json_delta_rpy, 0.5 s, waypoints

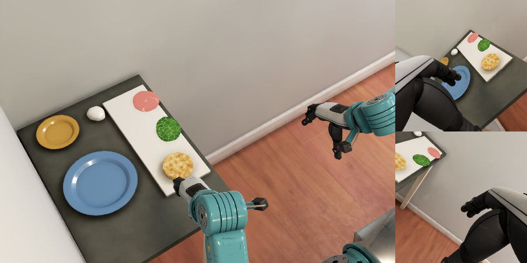R 402 77 247, 0 0 -100, 100 0 0, 96, tips 15 -12 123, 21 106 124, 4 106 125. L 377 441 268, 0 0 -100, -100 0 0, 96, tips 15 12 123, 21 -106 124, 4 -106 125. Base. Camera 4 662 1156, 50 -30 -81, -51 -86 0

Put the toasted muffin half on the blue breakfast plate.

{"right": {"position": {"x": 0.0, "y": 0.7, "z": -0.1}}, "left": {"position": {"x": 0.0, "y": 0.7, "z": -0.3}, "rotation": {"roll": 0.0, "pitch": 0.1, "yaw": 0.0}}, "base": {"forward": 103.8, "left": -43.0, "turn_left": 17.1}}
